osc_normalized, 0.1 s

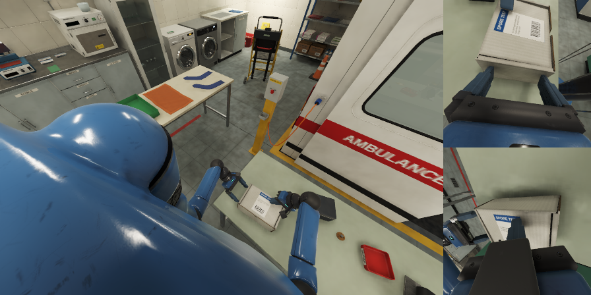R 457 -2 108, -4 47 -88, 8 -88 -47, 0. L 395 161 72, 7 -76 -64, -100 -8 0, 94. Base. Camera 85 47 921, 46 39 -80, 65 -76 0

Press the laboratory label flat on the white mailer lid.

[-0.007, 0.072, -0.004, 0.000, 0.000, 0.000, 1.00, 0.000, 0.000, 0.000, 0.000, 0.000, 0.000, -1.00, 0.000, 0.000, 0.000]
